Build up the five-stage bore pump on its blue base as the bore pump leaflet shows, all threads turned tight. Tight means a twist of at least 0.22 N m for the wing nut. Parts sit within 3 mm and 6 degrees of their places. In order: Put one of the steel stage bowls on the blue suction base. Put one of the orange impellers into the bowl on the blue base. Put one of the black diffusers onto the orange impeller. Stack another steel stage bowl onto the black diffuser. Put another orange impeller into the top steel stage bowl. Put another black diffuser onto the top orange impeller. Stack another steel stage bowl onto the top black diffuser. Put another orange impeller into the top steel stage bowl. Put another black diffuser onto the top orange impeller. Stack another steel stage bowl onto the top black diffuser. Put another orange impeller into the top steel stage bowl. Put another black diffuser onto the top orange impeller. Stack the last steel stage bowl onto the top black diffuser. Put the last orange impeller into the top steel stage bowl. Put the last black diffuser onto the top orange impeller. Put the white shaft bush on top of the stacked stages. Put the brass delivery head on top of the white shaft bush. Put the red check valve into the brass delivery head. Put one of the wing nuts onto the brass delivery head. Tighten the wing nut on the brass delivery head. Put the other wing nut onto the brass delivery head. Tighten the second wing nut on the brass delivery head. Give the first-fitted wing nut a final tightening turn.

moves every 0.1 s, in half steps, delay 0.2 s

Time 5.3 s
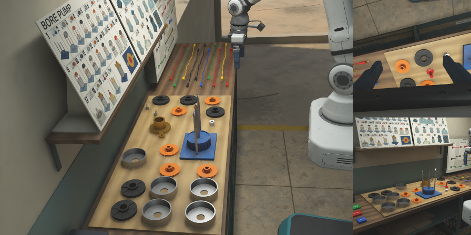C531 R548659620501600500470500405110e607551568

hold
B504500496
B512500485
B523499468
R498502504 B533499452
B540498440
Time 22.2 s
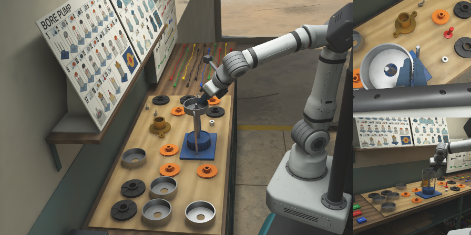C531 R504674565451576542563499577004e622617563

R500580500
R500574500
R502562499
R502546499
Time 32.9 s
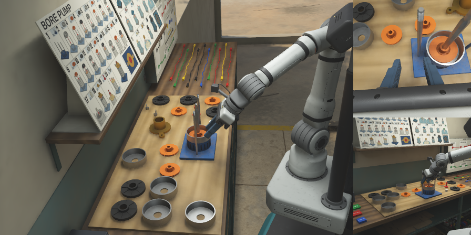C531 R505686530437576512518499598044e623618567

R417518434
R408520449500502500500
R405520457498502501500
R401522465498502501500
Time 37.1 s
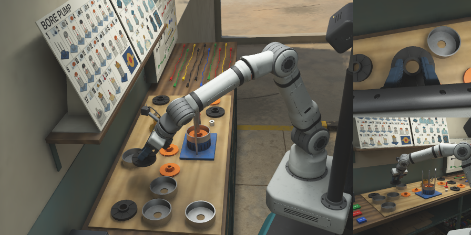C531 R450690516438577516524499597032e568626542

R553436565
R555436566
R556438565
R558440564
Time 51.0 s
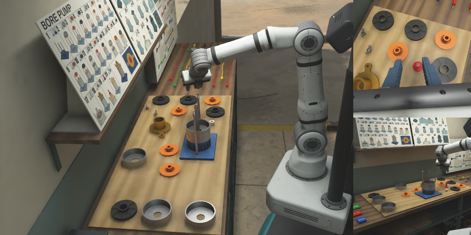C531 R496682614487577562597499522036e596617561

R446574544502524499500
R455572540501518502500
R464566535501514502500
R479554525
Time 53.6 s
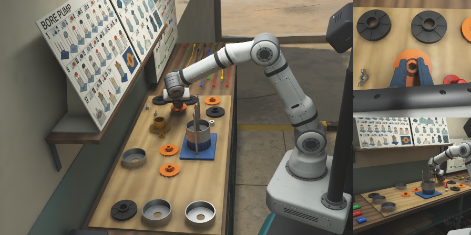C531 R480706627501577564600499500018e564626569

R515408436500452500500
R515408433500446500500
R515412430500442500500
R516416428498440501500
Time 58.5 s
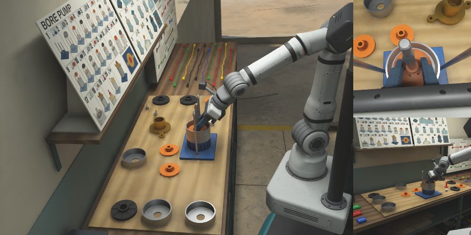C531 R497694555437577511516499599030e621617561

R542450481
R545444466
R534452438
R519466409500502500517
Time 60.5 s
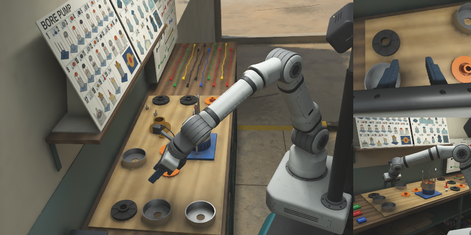C531 R457694487438577515523499597047e570627532

R412538456
R423542463500500500500
R445540478
R467536491
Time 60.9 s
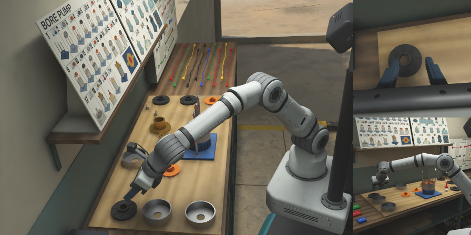C531 R438702477438577516524499597047e552642521

R487518500
R496506501
hold
hold
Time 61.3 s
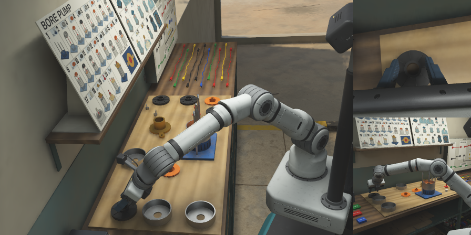C531 R432709475438577516524499597047e545650517

R502508499
R503516497
R502518499
R500516500
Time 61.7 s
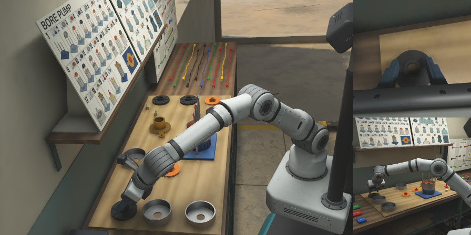C531 R432709475438577516524499597047e545650517

R501510502
hold
hold
R500498500500500500460
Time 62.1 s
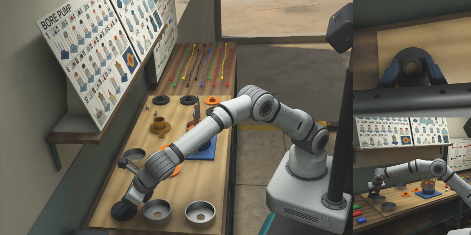C531 R432712475438577516524499597047e545651517

R500498500500500500460
R500500500500500500460
R500500500500500500460
R500500500500500500465
hold
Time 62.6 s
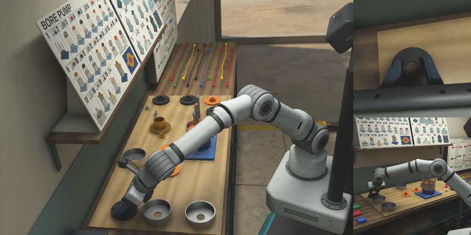C531 R432712475438577516524499597035e545650517

R500496500
R501480502
R506460508
R520446528
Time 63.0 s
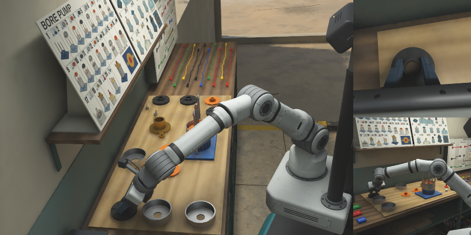C531 R432712475438577516524499597032e545650517

R535440549
R549436566
R555436574
R556440578
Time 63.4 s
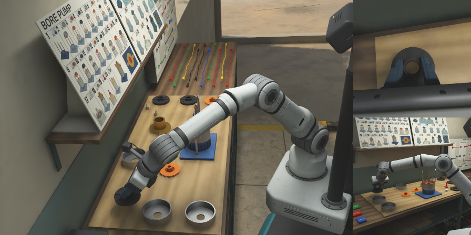C531 R437700482438577516524499597032e550643521

R556442578500502500500
R556444578
R556442578
R556444578
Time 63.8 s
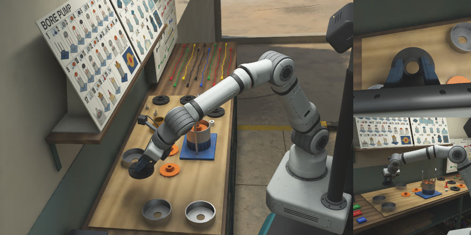C531 R449688498437576516524499597032e564630534

R556444578
R556444578
R555442579
R558444579
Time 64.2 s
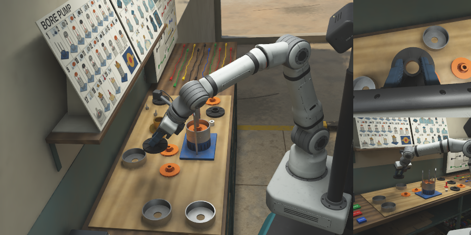C531 R461676515437576516524499597032e579621545

R559446578
R560448580
R562450578
R565458579
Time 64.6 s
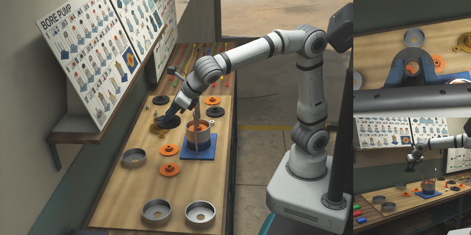C531 R473664532438576516524499597032e595617554

R569468578
R571488571
R568506558
R550522539
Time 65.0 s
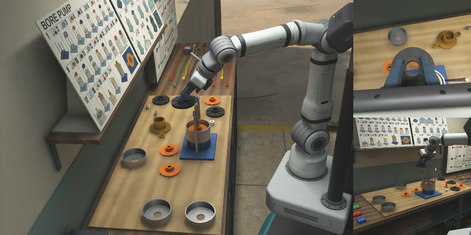C531 R487656548438576516524499597032e612616561

R529528523
R510520510
hold
hold
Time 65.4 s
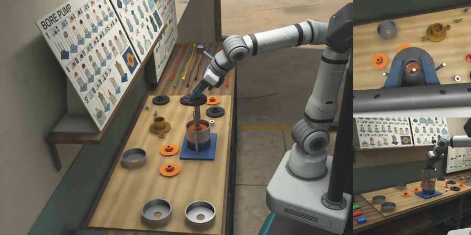C531 R497661556438577516524499597032e625618562

hold
hold
R500514500
R500532500
R500554500
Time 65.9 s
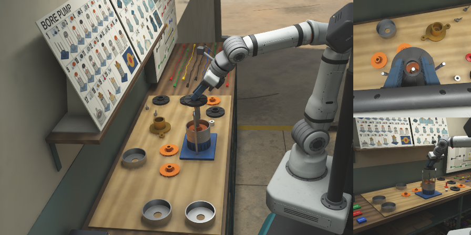C531 R497661556438577516524499597032e625618562

R500570500
R500580500
R500582500
R502572499
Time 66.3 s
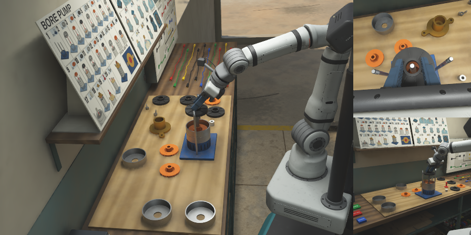C531 R497673556438577516524499597032e625618562

R502556499
R500540500
R500532500
R500526500
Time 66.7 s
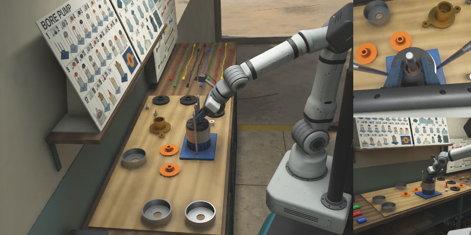C531 R497687555438577516524499597032e622617562

R500520500
R500512500
hold
hold
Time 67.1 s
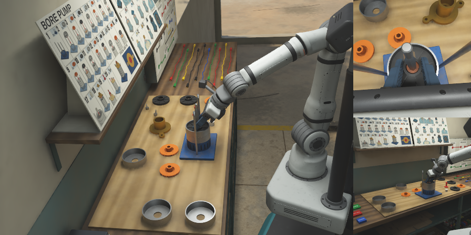C531 R497693555438577516524499597032e620617562

hold
R501500502499502498510
hold
R500500500500500500500
hold
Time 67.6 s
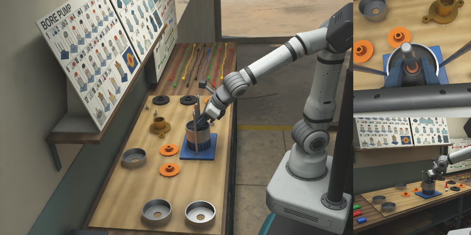C531 R497693556438577516525499597034e620617562

R502496499
R513484497
R528468493500502500500
R543452483500506500500
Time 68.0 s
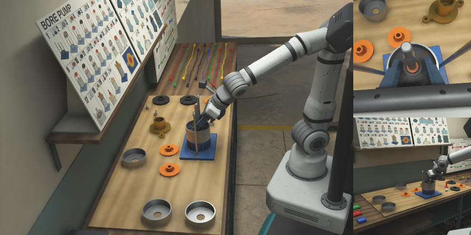C531 R497692555438577516525499597042e620617562

R551446471500512500500
R555456450500522500500
R548476429500532500480
R521502415500536497500
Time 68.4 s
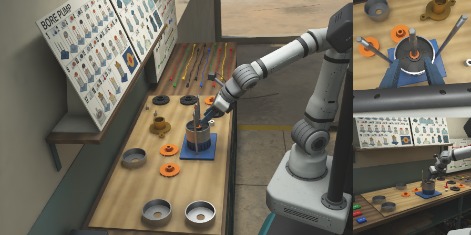C531 R506682551439576520531499595042e629619565

R490520415500536497500
R451522431500536500500
R422516453500534500500
R405510472500530500500
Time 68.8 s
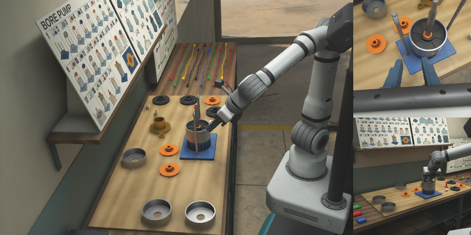C531 R509683534446577535554499584029e618617566

R398508486500526500500
R397506497498524501500
R397510504500520500500
R399514516501516502500
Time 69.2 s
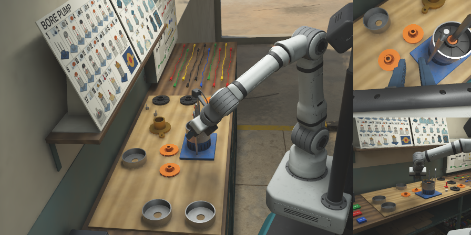C531 R489685529455577546571499571022e595617551

R402520526501512502500
R407526538
R410532545
R418536552
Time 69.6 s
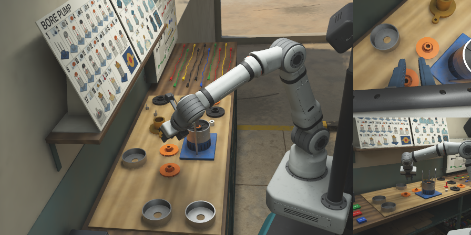C531 R468689533461577551579498562022e575623543

R422542554500494503500
R433546550500492503500
R445548543500490500500
R464546529500492500500
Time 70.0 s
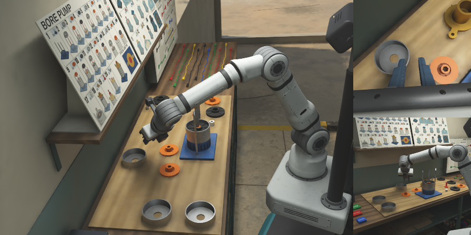C531 R450697543460577550577499563022e561629542

R481536518
R494518508
hold
hold
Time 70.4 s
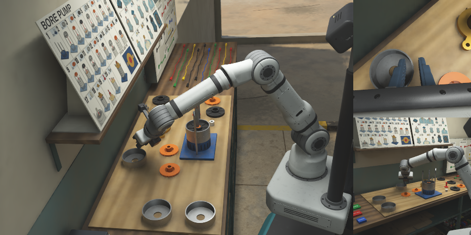C531 R444705549458577549575499566022e555633544

R502500499
R502502499
R500516500
R499530498
R499536498
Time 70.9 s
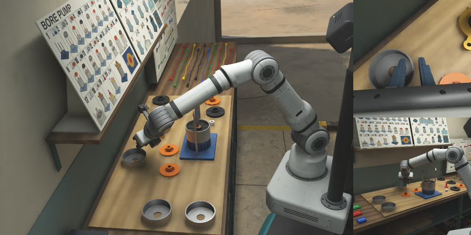C531 R444706549458577549575499566022e554633544

R500532500
R501518502
hold
hold
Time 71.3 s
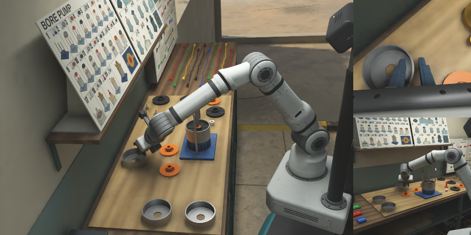C531 R444713549458577549575499566022e552634544

R502500499500500500478
hold
hold
hold
hold
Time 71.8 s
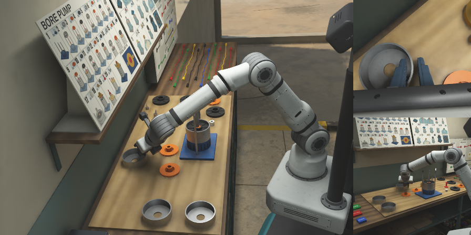C531 R444714549458577549575499566014e552634544

hold
R500496500
R500482500
R504462502500498500500
